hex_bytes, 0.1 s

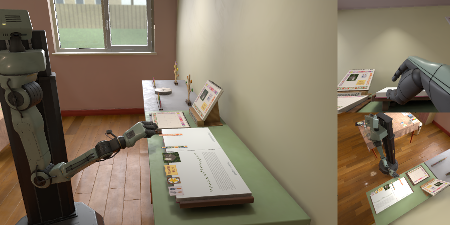R -77 514 1156, 70 29 66, 56 -80 -24, 16, tips 20 32 149, 20 81 150, 8 52 90, -14 48 80. Base. Camera 559, 0 34 94, 100 -1 0

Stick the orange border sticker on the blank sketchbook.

7B57F07F47EA8197DDDD3800800800800800800800800800800800800800800800
